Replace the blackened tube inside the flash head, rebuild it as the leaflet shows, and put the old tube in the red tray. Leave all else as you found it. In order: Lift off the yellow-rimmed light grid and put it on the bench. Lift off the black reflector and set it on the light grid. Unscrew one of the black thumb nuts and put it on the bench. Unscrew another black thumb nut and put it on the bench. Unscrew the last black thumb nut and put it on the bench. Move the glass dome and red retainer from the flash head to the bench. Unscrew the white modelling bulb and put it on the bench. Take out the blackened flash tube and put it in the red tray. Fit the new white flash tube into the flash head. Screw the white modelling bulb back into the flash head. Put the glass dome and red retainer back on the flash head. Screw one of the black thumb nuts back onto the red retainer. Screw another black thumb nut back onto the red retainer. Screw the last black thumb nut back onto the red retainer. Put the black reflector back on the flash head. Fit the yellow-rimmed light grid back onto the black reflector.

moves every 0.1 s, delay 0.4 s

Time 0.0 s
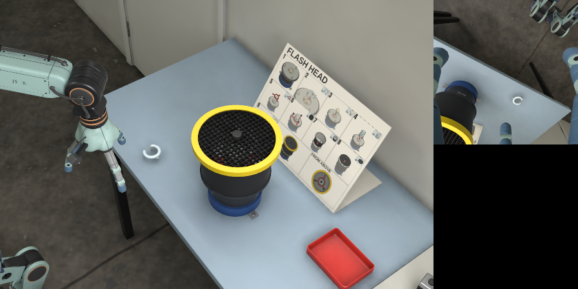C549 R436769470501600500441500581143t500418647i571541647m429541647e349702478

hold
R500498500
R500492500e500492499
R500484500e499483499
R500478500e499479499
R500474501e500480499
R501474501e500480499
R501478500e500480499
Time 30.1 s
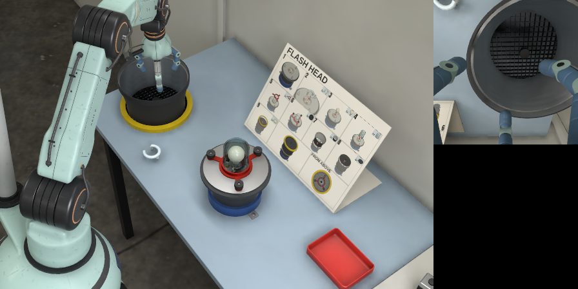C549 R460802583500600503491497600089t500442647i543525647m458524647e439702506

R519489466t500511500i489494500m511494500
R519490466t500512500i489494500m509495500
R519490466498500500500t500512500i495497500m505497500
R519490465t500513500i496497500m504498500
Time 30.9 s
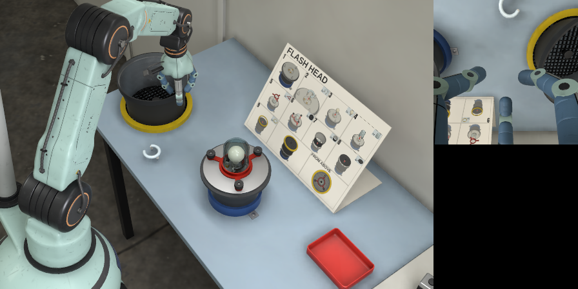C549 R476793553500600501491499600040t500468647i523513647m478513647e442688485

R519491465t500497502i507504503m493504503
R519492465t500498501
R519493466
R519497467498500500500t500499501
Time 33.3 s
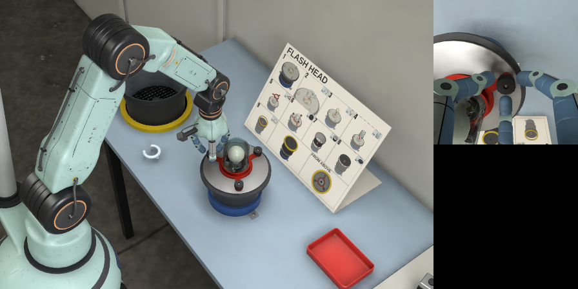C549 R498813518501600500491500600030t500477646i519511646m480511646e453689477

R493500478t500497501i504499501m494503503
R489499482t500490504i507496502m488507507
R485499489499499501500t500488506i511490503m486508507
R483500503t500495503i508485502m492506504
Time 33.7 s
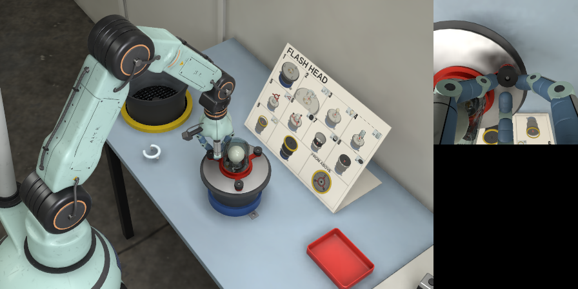C549 R500813517501600501492499600012t500487643i512517645m493504640e454689476

R483501515t500500501i503490500
R491501518t500501499i500497499m503503500
R502501515t500501499i498500499m508501499
R516500510m508499498
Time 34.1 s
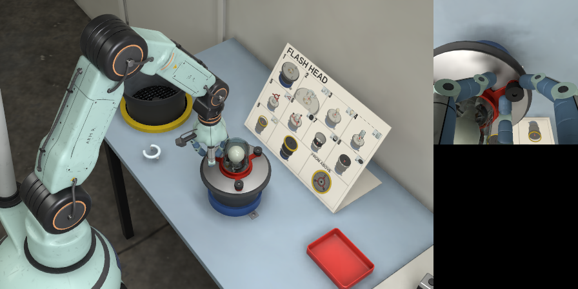C549 R495812513501600501492499600034t500477647i520513647m474510648e451687474

R524500505m505498498
R520500499t500506498
R509501491t500508498
R499499483t500506498m501499500
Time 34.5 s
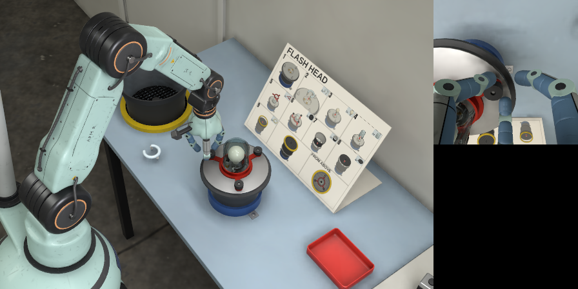C549 R495813519500600500492500600034t500473648i519510647m478513648e452689477

R493499478t500501500i499499500
R489500483t500499500i498495499
R487500494t500498501i496489498
R485500508
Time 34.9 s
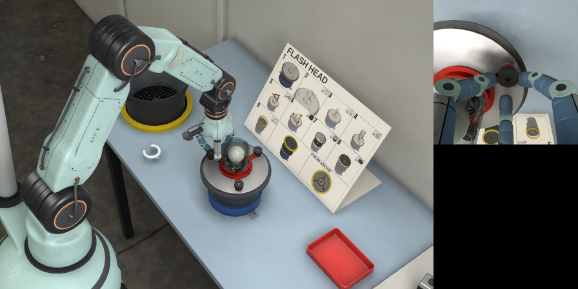C549 R500813516500600500492500600030t500480646i519517647m481511647e454689476

R484500517i500498499
R491500518i501500500m506501499
R502501515m512503498
R515500510m512500497
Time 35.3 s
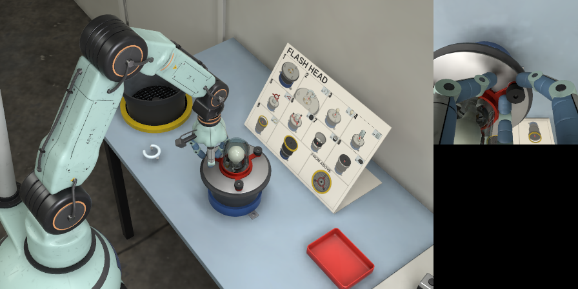C549 R495813513501600500492500600030t500479647i518510646m475507648e451687474

R523500505m506502499
R521500499t500505498m501501499
R510501492t500508497m499501500
R499500483t500506498
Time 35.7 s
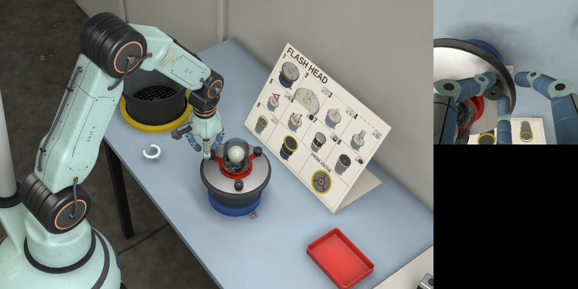C549 R495813519500600500492500600030t500474648i519510646m481509647e452689477

R493499478t500501500i499499500m499500501
R490500484i499495500
R488500494i496490498
R485500508i496493498
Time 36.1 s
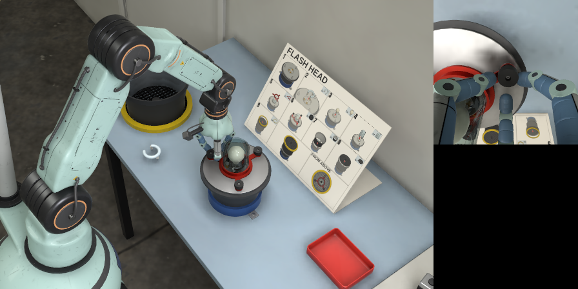C549 R500813516500600500492500600029t500479646i519517647m482511646e454689476

R483500517t500499500i499498499
R491500518m506501498
R502501515m512503497
R515501510m512500496
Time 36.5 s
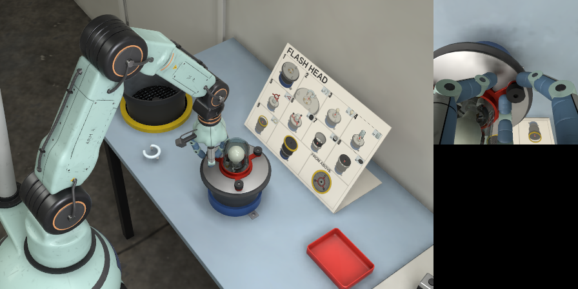C549 R495812513501600500492500600029t500479646i518510646m475507648e451687474

R523500505m505502499
R521500499t500505499m501502501
R510501492t500508498
R499500483t500506499
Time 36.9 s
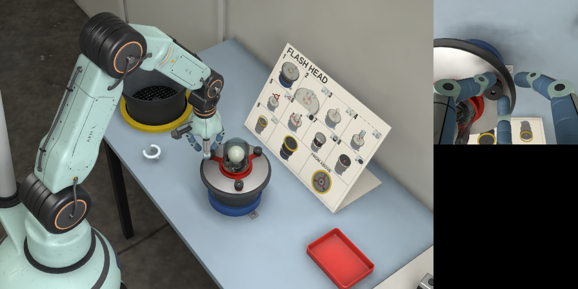C549 R495812519500600500492500600030t500474648i518510646m481509646e452688477

R493499478t500501500m499500500
R489500483i499495500
R488501494i498488499
R485500508t500499500i497492498
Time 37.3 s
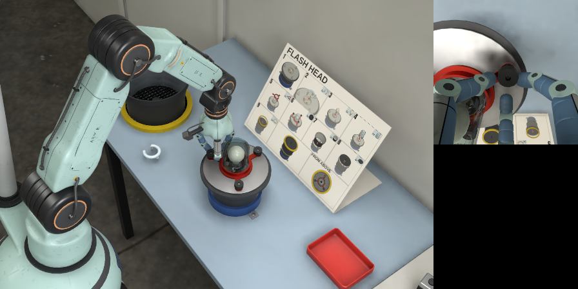C549 R500812516500600500492500600029t500480646i518517647m482511647e454689476

R483500516i500497499m502500500
R487500513i500501500m506501499
Rm514503498
Rm514499497
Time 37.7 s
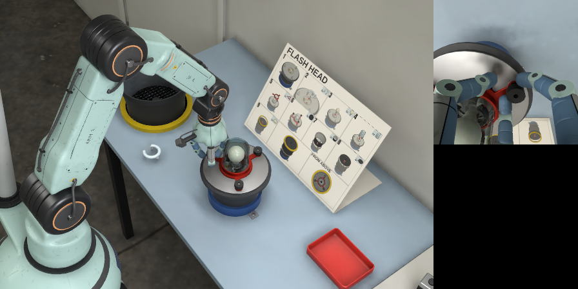C549 R495812513500600500492500600030t500479647i519510647m475508647e451687474

Rm515499496
R499500500m514496496
R503500504m512495496
R508500509m509494496
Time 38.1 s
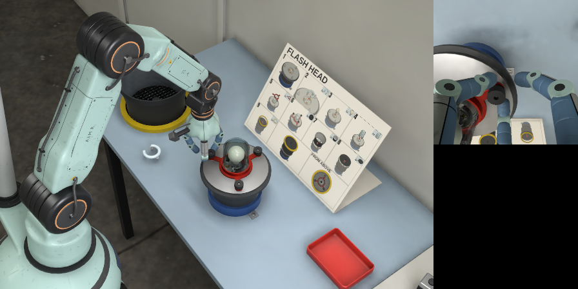C549 R492812517501600500492500600032t500479647i518511647m475514649e450687475

R516500509
R523500506m496499501
R522500500m493501503
R512501492t500508498m492501503
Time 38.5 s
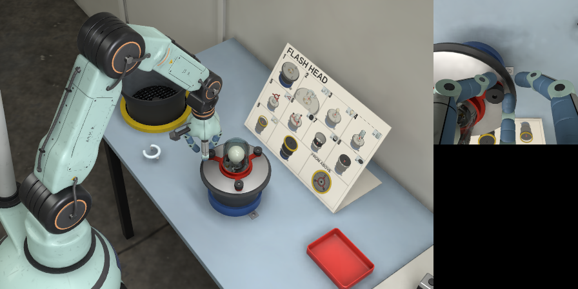C549 R494812519500600500491500600024t500478647i518511647m488511645e451688476

R499500484t500506498
R492499479t500501499
R489500483t500499500i499495499
R488500492i498489498
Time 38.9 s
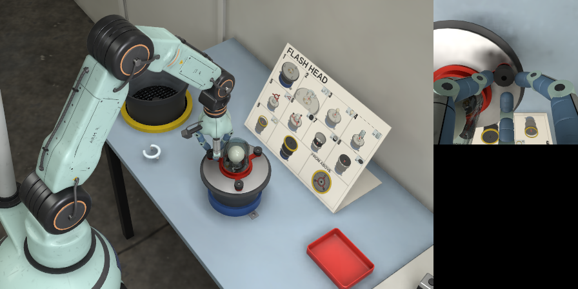C549 R501812518500600500492500600027t500478647i519512647m484510646e454689477

R486500506i497491498
R483500516i500497499
R490500518m505502498
R501501516i500502500m513505497
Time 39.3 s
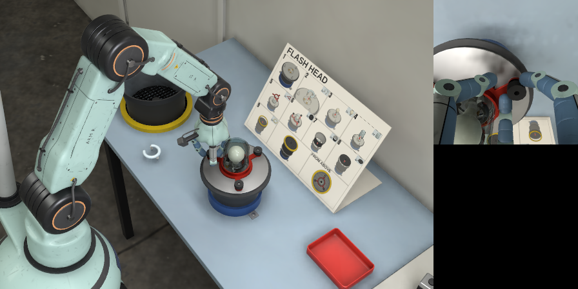C549 R497812512500600501492499600029t500479646i519513647m480510647e451687473

R514501511m513502497
R523500506m506501499
R522500500t500505499m501500501
R511501492t500509498m498500501
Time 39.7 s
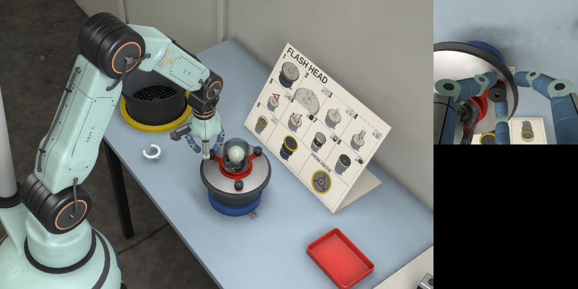C549 R494812519500600500492500600029t500478647i518510646m478510647e451688476

R500500483t500507498
R493499479t500501499
R489500483t500499500i500495500
R488500492i498488499
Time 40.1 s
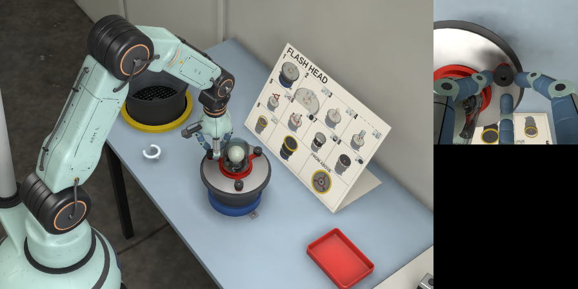C549 R501812518500600500492500600027t500478647i518512646m483511646e454689477

R485500506i496491499
R483500516i499497499
R491500518m506501499
R501501515i501502500m512501498
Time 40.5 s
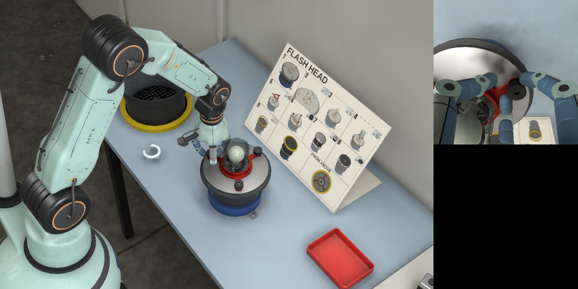C549 R497812512500600501492499600029t500479646i519513647m480511647e451687473

R513501510m512500497
R523500506m505501499
R522500500m501501500
R511500493t500508498
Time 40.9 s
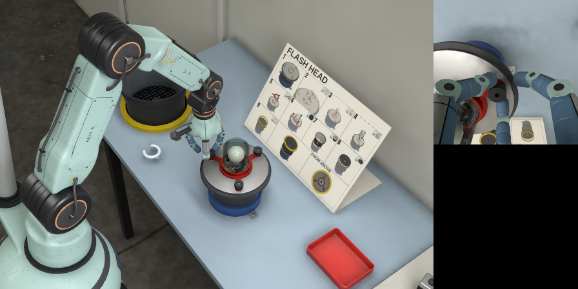C549 R494812519500600500492500600028t500479647i518510646m478510647e451687476

R499500484m498500500
R493500478t500501500m499500500
R490500483t500499500i498495499
R489500493i495493498
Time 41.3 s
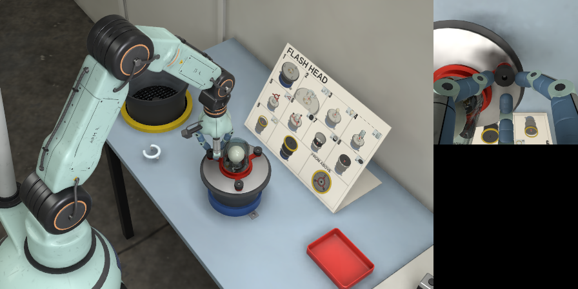C549 R501812518500600500491500600027t500478647i519512647m483510646e454689476

R486500508i497497499
R484500517i499499500
R490500518m505501499
R501501513m511499498
